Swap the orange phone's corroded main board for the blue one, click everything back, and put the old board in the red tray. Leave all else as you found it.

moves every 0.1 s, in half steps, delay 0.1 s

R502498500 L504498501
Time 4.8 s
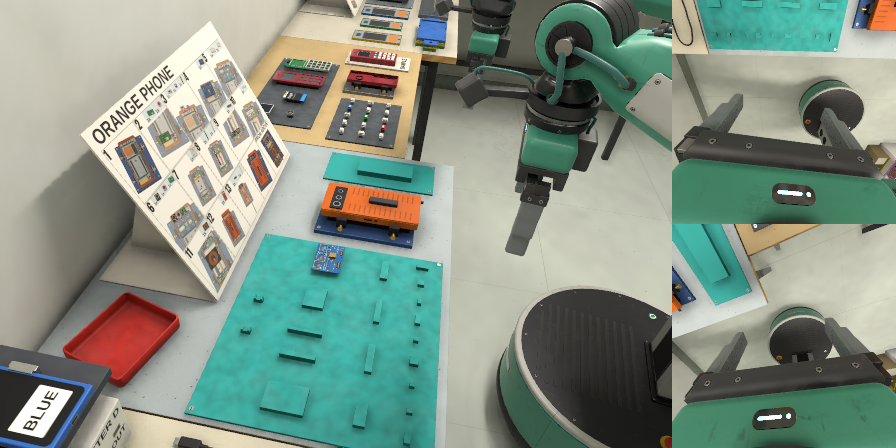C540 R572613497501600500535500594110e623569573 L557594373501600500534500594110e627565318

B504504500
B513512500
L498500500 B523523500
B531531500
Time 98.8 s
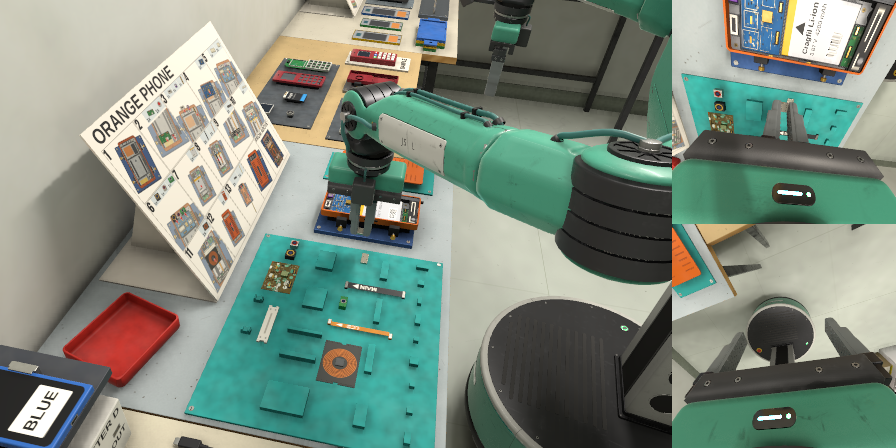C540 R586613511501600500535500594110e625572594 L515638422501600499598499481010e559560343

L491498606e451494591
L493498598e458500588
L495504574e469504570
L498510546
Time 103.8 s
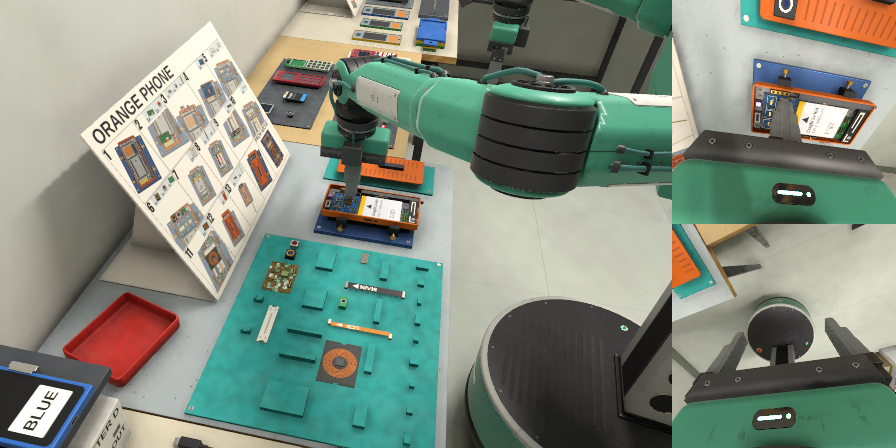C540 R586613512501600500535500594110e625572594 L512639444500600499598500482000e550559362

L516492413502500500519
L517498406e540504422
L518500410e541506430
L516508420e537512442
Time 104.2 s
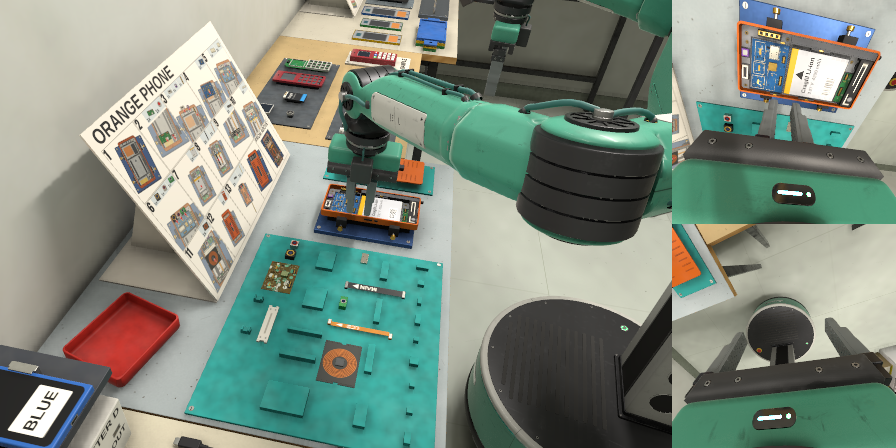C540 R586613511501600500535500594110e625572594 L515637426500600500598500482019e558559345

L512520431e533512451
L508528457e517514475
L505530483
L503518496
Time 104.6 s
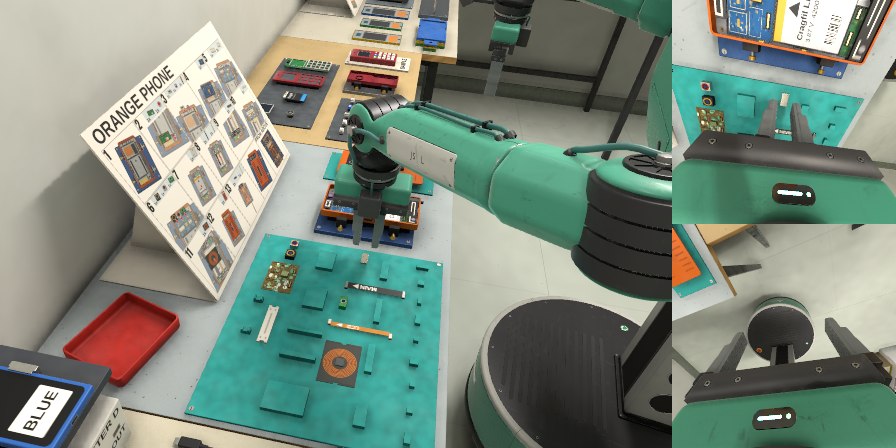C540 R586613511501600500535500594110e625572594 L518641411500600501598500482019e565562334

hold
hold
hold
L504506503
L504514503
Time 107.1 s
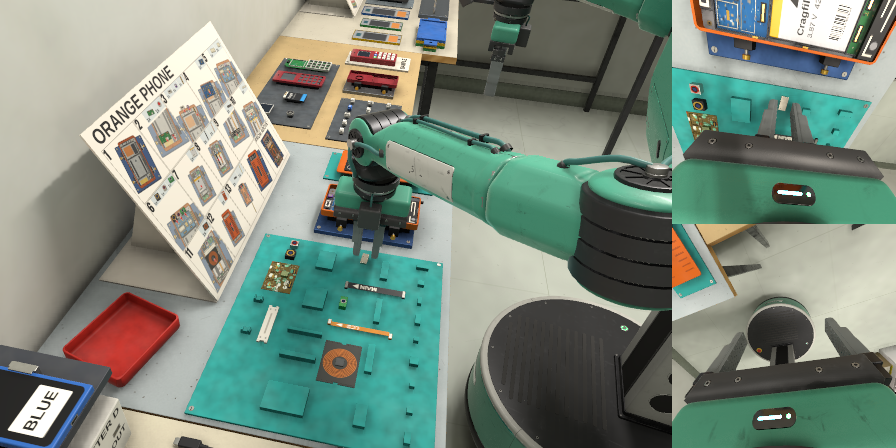C540 R586613511501600500535500594110e625572594 L518644411500600500598500481019e565564334

hold
hold
hold
L502506500500508500500
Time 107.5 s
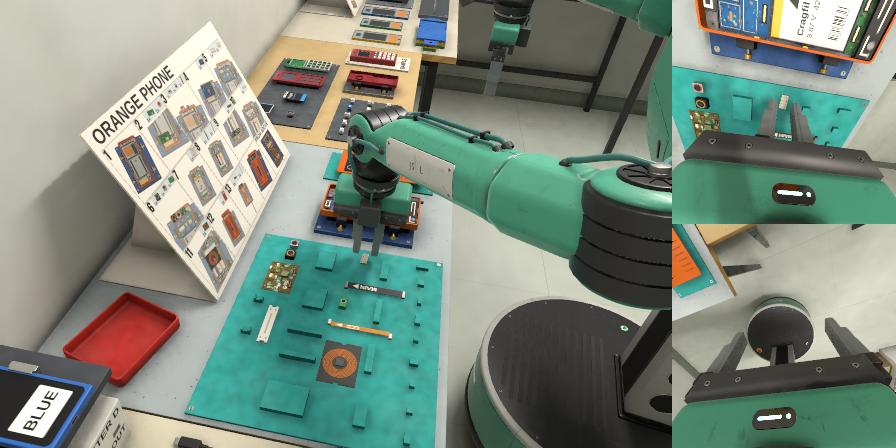C540 R586613511501600500535500594110e625572594 L518644411500600500598500481019e565564334

L502514500500514500500
L502516500500510500500
L502514500
L504510501
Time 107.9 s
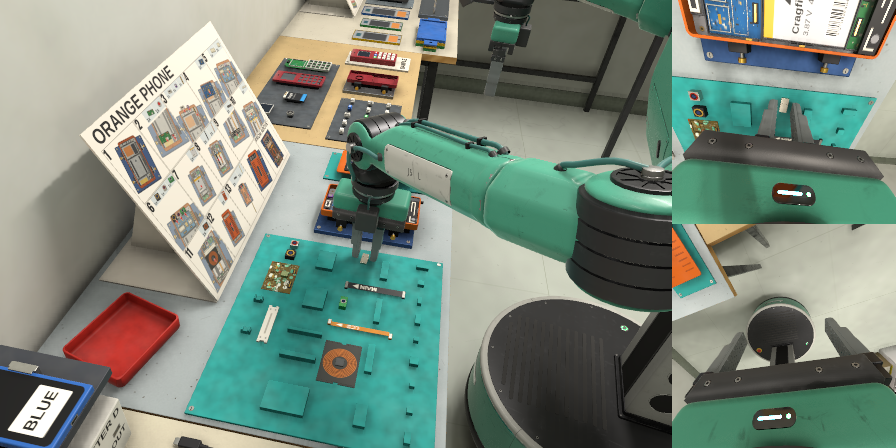C540 R586613511501600500535500594110e625572594 L518647411500600500597500475019e564565334

L504506501
hold
hold
L502498500500500502481
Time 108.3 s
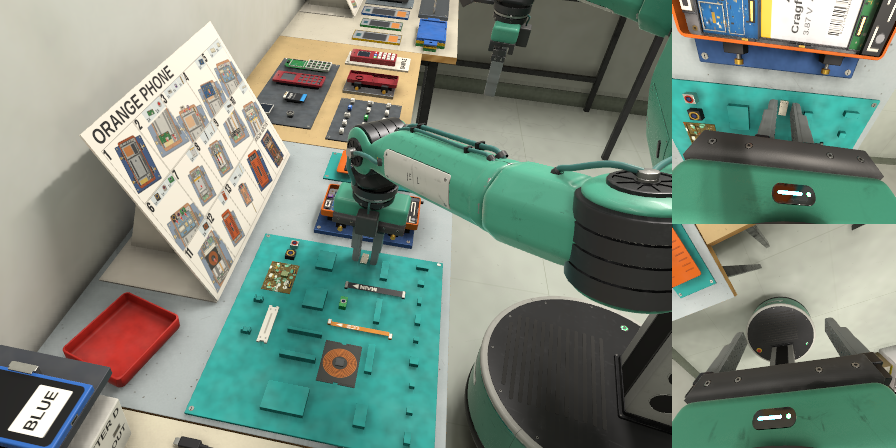C540 R586613511501600500535500594110e625572594 L518649411500600500597500475019e564566334

hold
hold
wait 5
L502486502e497490506
L502474502
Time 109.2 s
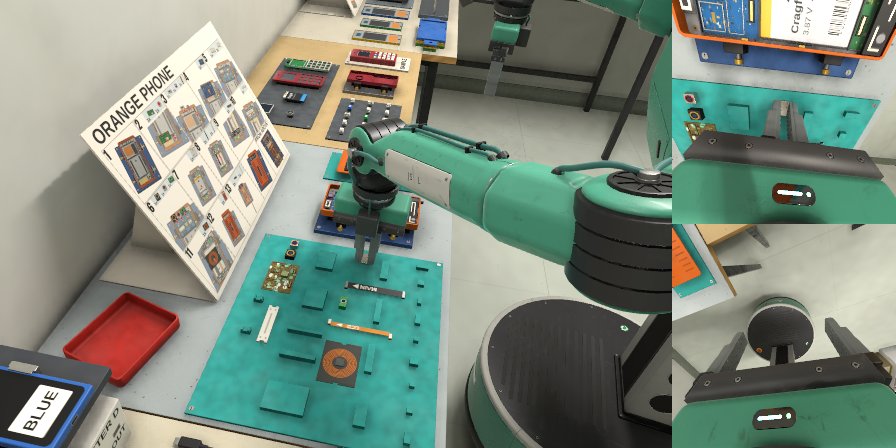C540 R586613511501600500535500594110e625572594 L518649411499600500597501475010e564566334

L501456506
L498446514
L488458545498496500500
L480476578498494498500e452480573
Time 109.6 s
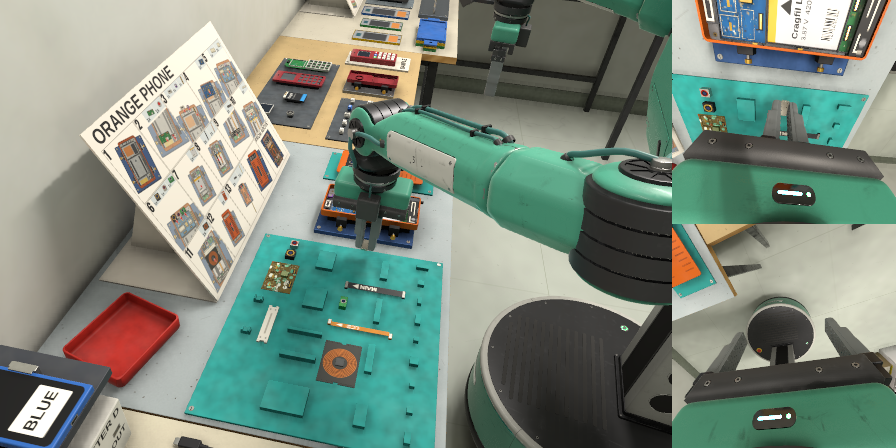C540 R586613511501600500535500594110e625572594 L517640412499600500597501475010e565562335

L475490595500492500500e448482586
L474498591500492502500
L482506566
L491510539502498500500
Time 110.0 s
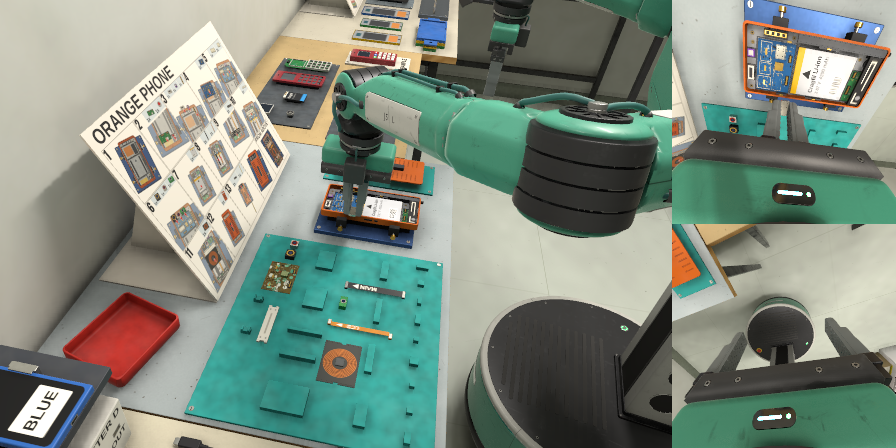C540 R586613511501600500535500594110e625572594 L512638430500600499598500480010e555559351

L497506516502498500500
L501500504
hold
hold
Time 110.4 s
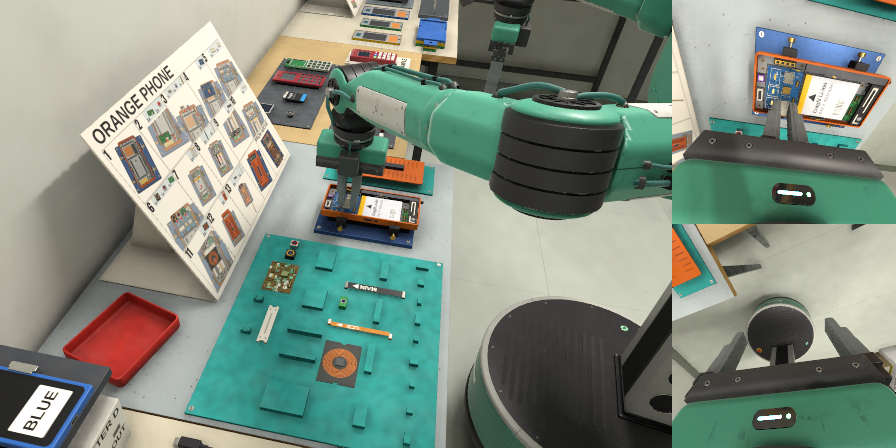C540 R586613511501600500535500594110e625572594 L510639436500600499598500481010e552560356

L502506498
L502514498
L502514498
L502508500
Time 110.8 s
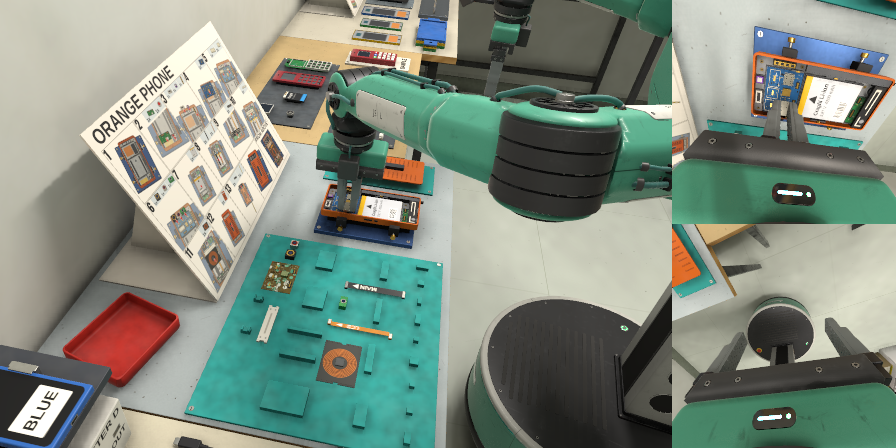C540 R586613511501600500535500594110e625572594 L510642436500600499598500481010e552561356

hold
hold
hold
L502496500500498500510
L502498500500498500507
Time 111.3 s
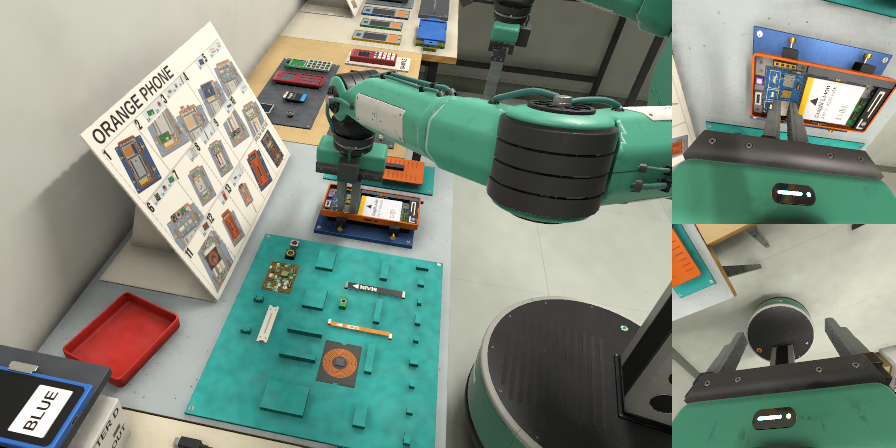C540 R586613511501600500535500594110e625572594 L510642436500600499598500481010e552561356

L502498500
hold
hold
hold
L502490500
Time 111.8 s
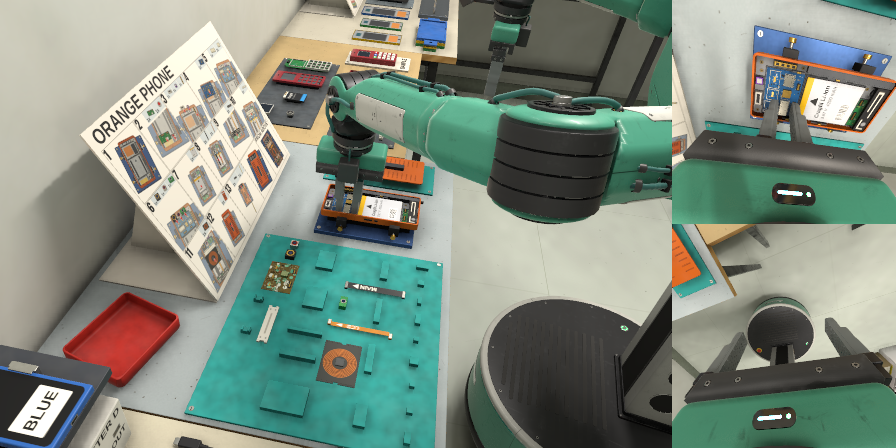C540 R586613511501600500535500594110e625572594 L510642436500600499598500482017e552561356

L502486500
L502488500
hold
hold
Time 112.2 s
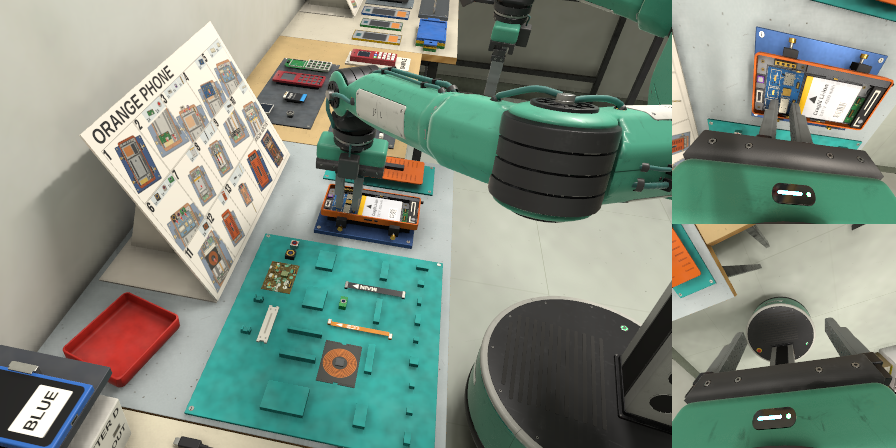C540 R586613511501600500535500594110e625572594 L510640436500600499598500482017e552561356

L502500498500502500483
hold
hold
hold
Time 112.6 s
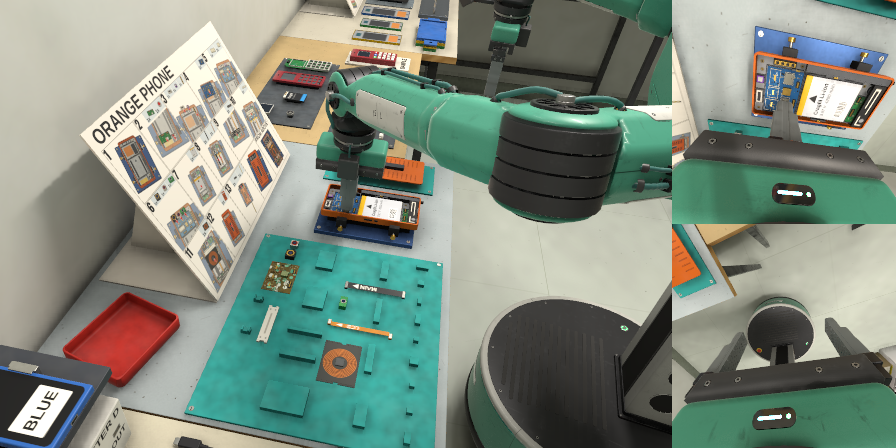C540 R586613511501600500535500594110e625572594 L510641436500600500598500481000e552561356

hold
L502502500
L502506500
L502508500
L502510500
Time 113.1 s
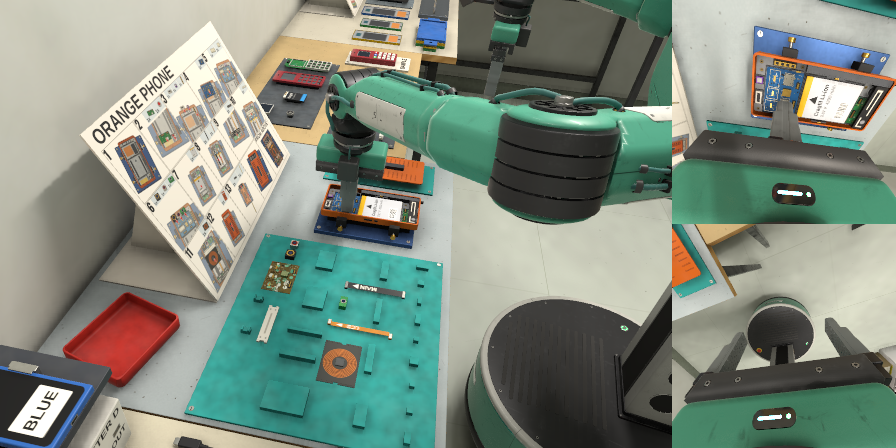C540 R586613511501600500535500594110e625572594 L510642436500600500598500481000e552561356

L502514500
L502518500
hold
hold
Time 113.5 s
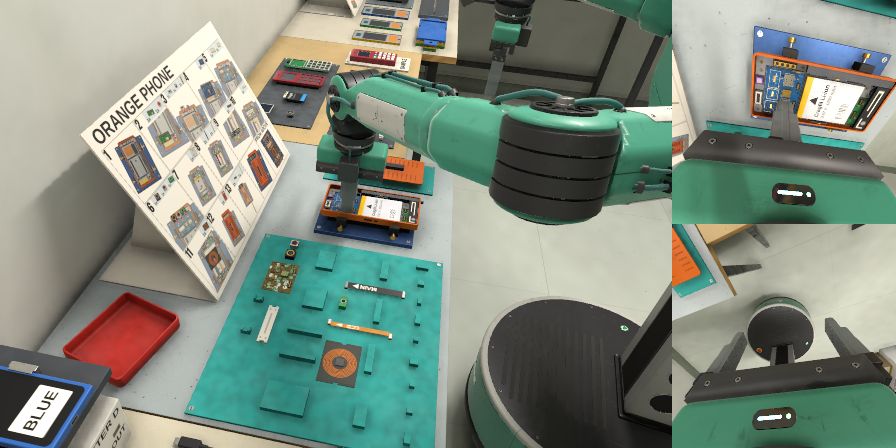C540 R586613511501600500535500594110e625572594 L510642436499600500598501481000e552562356

L502500500e499494504
L503484496
L502472476
L501470449
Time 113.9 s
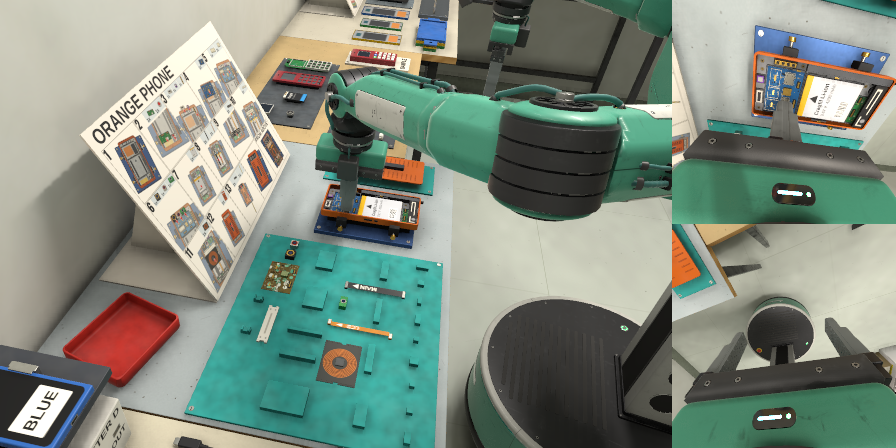C540 R585613512501600500535500594110e625572594 L510640435500600499598500481000e552560356

L500480423
L499492406500500500519e536500437
L500498400
L499498402
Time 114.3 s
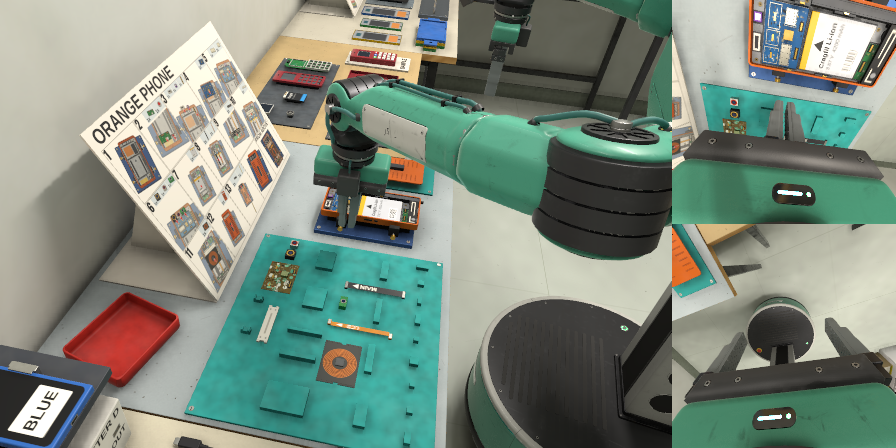C540 R586613511501600500535500594110e625572594 L510637417500600500598500481015e559560343

L498498400
L498500400
L500508409e541514453
L500518419e533510465
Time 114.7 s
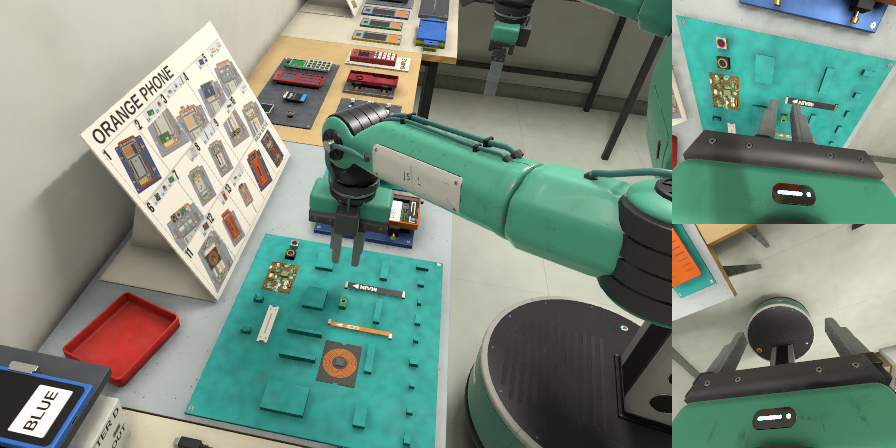C540 R586613511501600500535500594110e625572594 L509638395500600500598500481019e569563329

L499526449
L500530480
L503518496
hold
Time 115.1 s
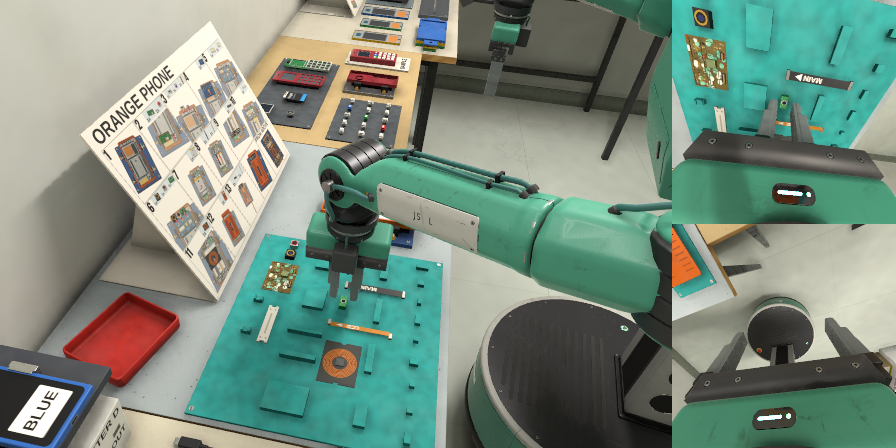C540 R586613511501600500535500594110e625572594 L509644385500600500598500481019e574566323

L504498503
hold
hold
hold
L502508502502494500500
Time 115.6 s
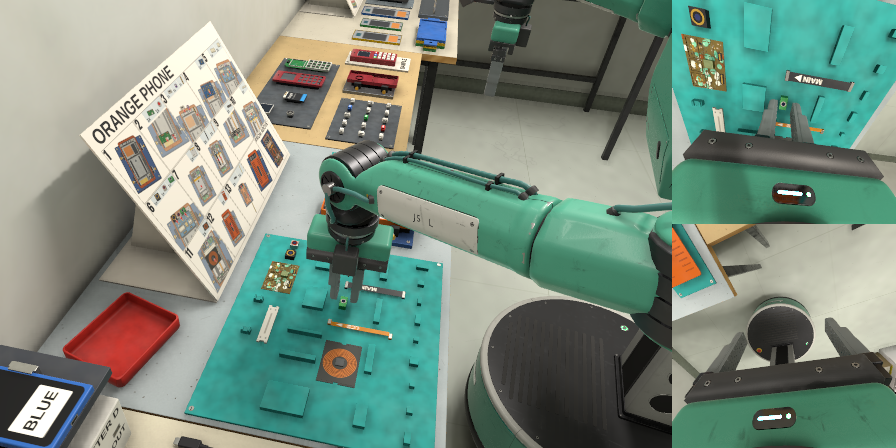C540 R586613511501600500535500594110e625572594 L509644386500600499598500481019e574566323

L500516502502492500500
L500514500500494500500
L502506500
hold
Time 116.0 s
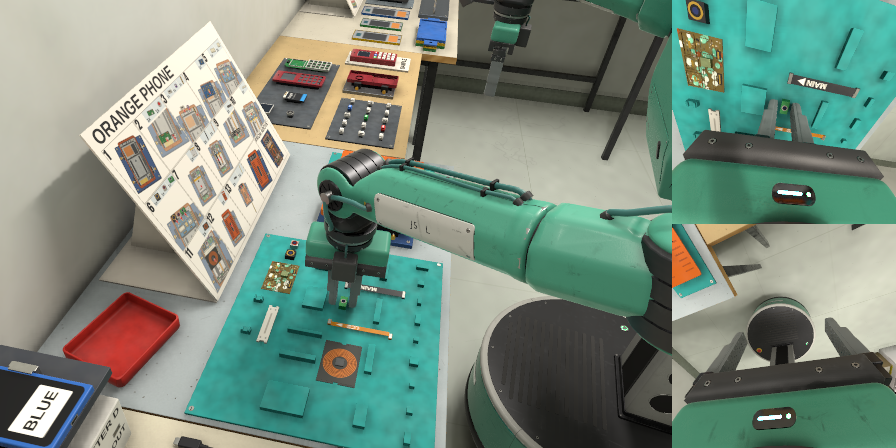C540 R586613511501600500535500594110e625572594 L509647386500600500599500486019e574567324

L504498503
L504498503500500502481
hold
L502498500500500500500
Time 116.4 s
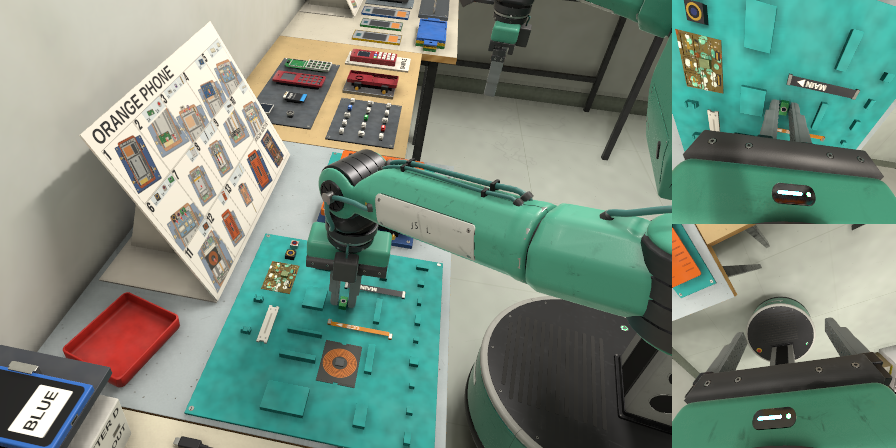C540 R586613511501600500535500594110e625572594 L509647386500600500599500486010e574567324

hold
hold
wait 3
L502486500
L502474502
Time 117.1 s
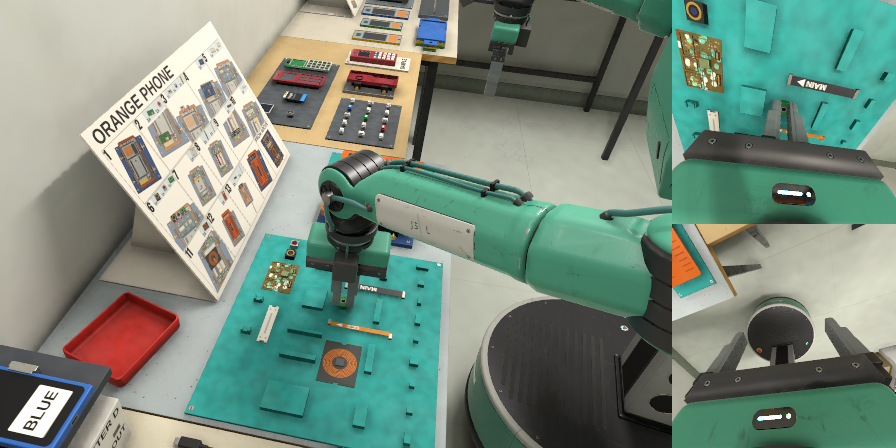C540 R586613511501600500535500594110e625572594 L509647386500600500599500486010e574567324

L503456507
L503446517
L501458549e475478528
L499478583500502500500e454474551
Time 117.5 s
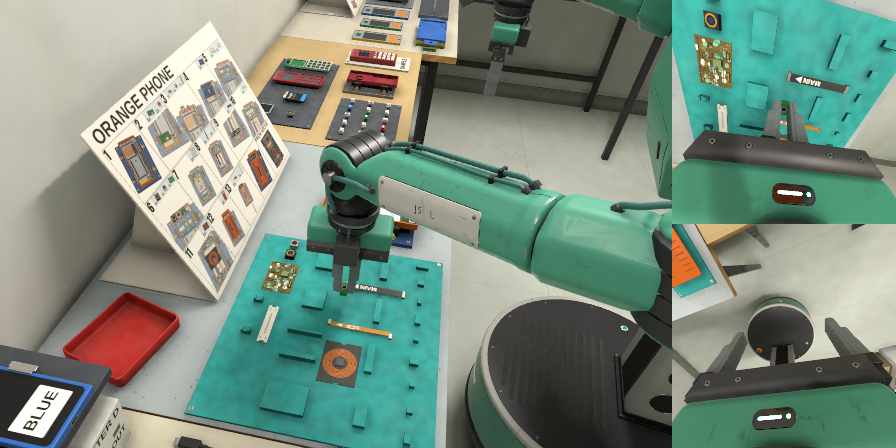C540 R586613511501600500535500594110e625572594 L509638389500600500599500486010e573564325

L500490600
L502496602500502500500
L500498602
L500498604502502500500
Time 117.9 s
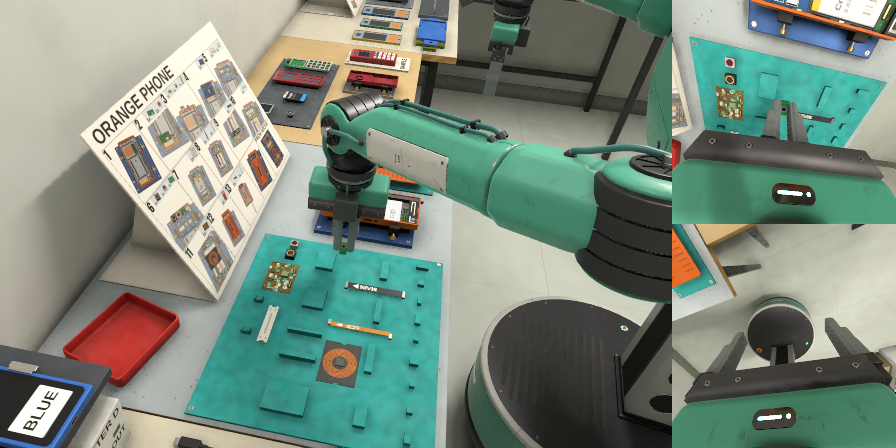C540 R586613511501600500535500594110e625572594 L508637407500600500599500484010e564561335

L502498602e454490577
L502496602500502500500e457486582
L500496600e461492582
L500500589500502500500e465502579
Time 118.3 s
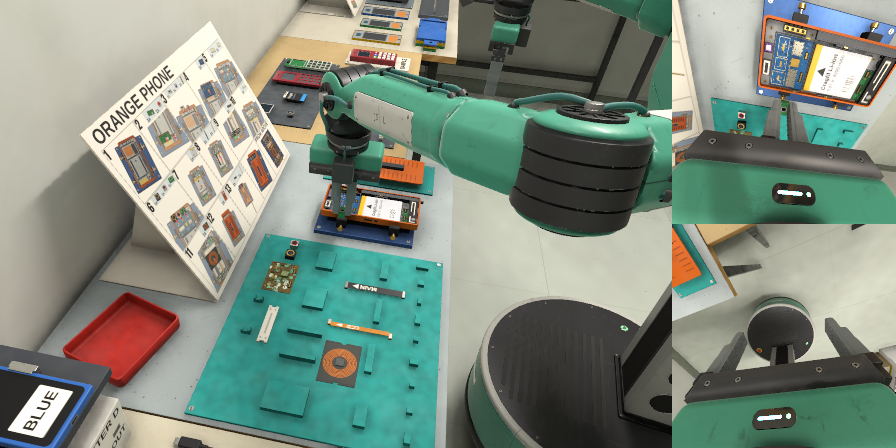C540 R586613511501600500535500594110e625572594 L508637430500600500599500483010e554559352

L502506565e478502557
L503510539e485508538
L501506516e493508519
hold
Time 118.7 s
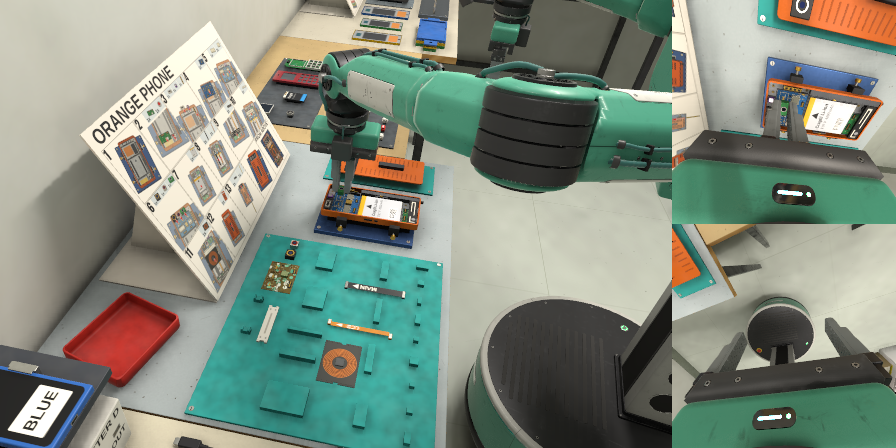C540 R586613511501600500535500594110e625572594 L508638445500600500598500482010e549559365

L502498500
hold
L502500500
L502508498
L502514498500502502500
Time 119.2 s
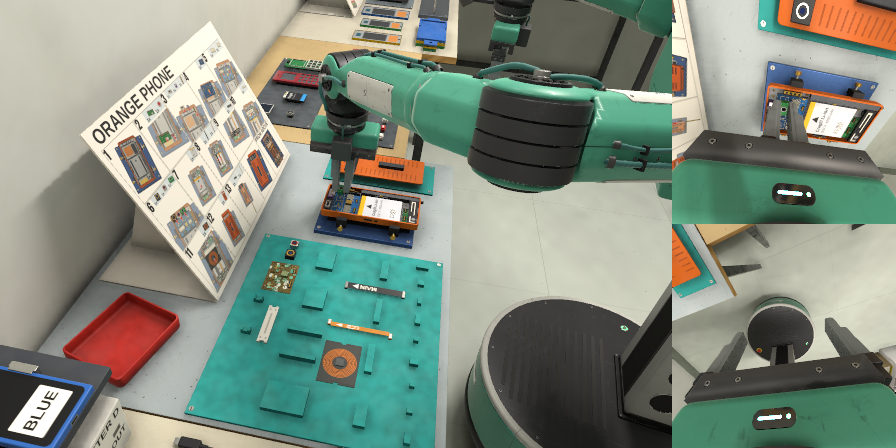C540 R586613511501600500535500594110e625572594 L508639446500600500598500482010e549559365

L500512500
L500506500500500500500
L502506500
L502510500
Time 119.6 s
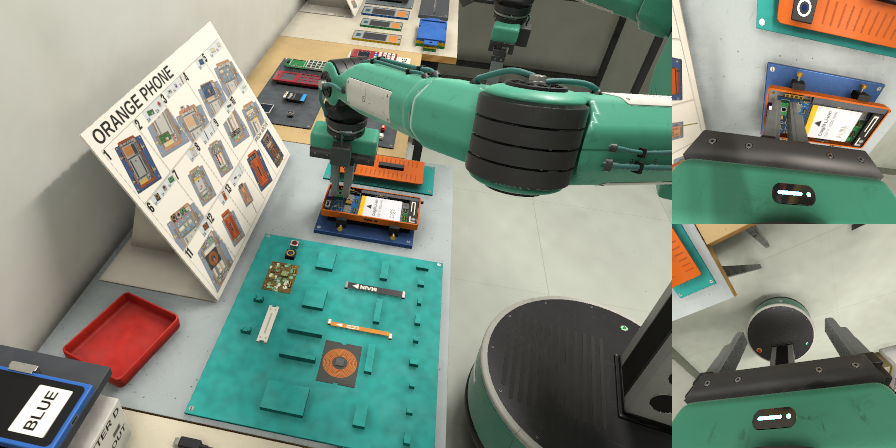C540 R586613511501600500535500594110e625572594 L507641446500600500598500481010e548561366

L502514500
L502518500
L502518500
hold
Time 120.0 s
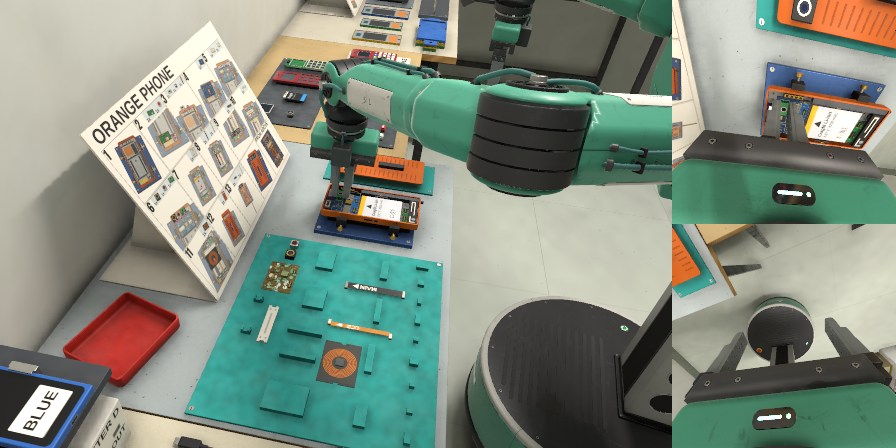C540 R586613511501600500535500594110e625572594 L508642446500600500598500482010e548561366

hold
L502506500
L502496500
L502494500
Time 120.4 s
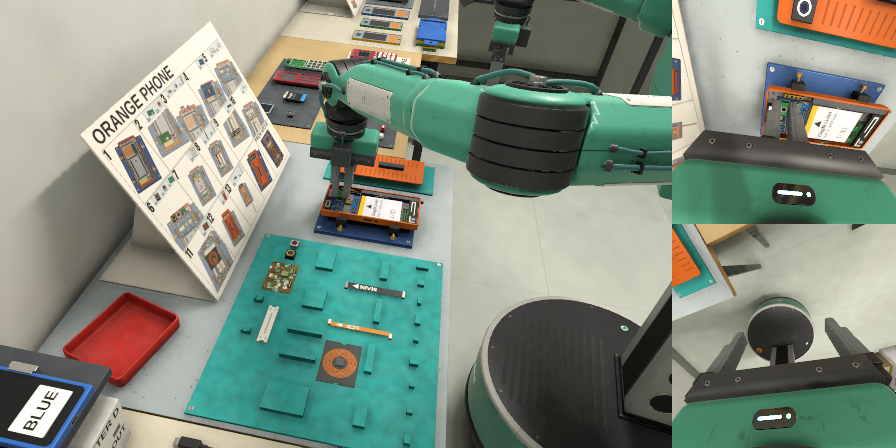C540 R586613511501600500535500594110e625572594 L508642446500600499598500481010e548561366

hold
L502494500
hold
L502494500500500500510
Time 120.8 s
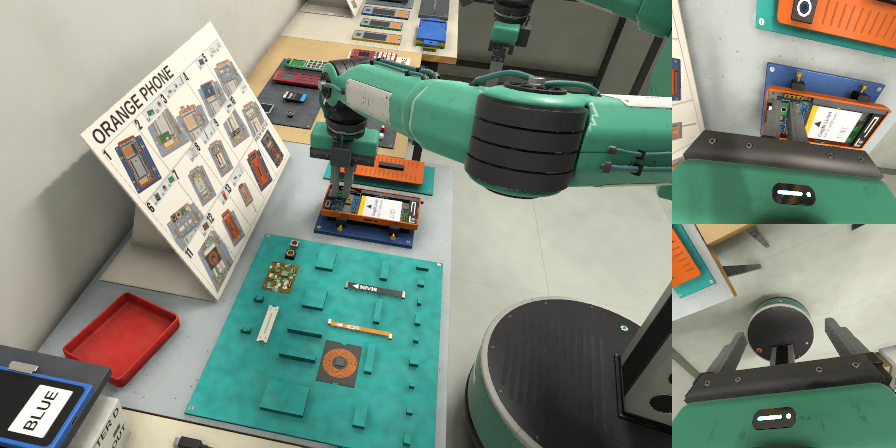C540 R586613511501600500535500594110e625572594 L508642446500600500598500481010e548561365

L502494500500500500507
hold
hold
hold
hold
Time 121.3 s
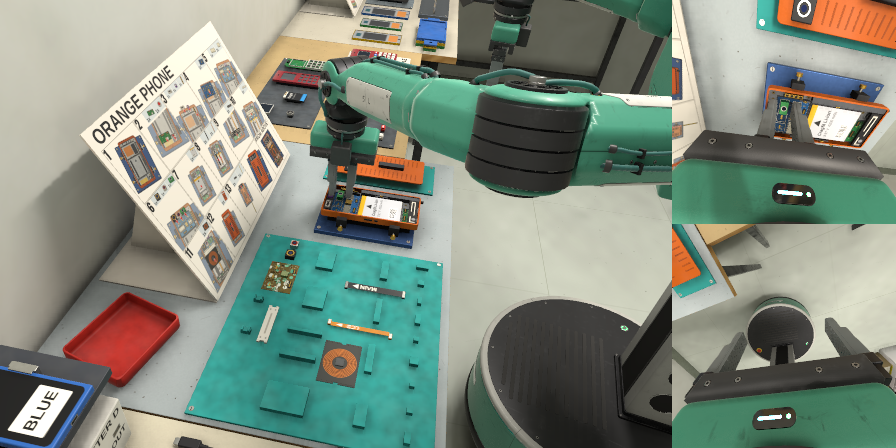C540 R586613511501600500535500594110e625572594 L507641446500600500598500481020e548561365

hold
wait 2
L502494500
L501488496
L491480482
